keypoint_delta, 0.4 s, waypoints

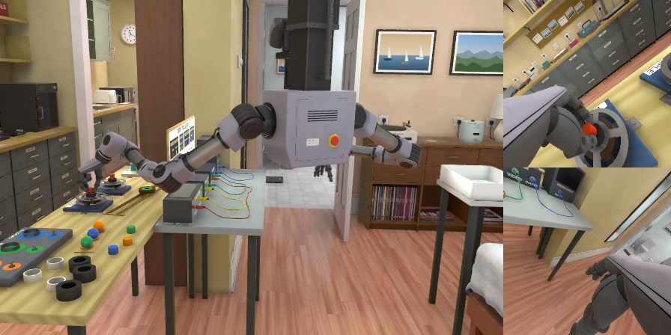R 368 502 2076, 0 100 0, -45 0 89, 96, tips 15 -12 123, 26 105 124, 5 106 125, -16 106 122, -40 102 103. L -644 474 1684, -3 100 1, 100 3 -4, 16, tips 14 -31 124, 22 -61 125, 5 -62 126, -12 -43 55, -28 -40 51. Base. Camera 555, 0 22 98, 100 -2 0

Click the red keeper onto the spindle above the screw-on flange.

R501500500 L500491500511500499491500500t501506500i501492500m500492500r500501503l500501502 B500500500
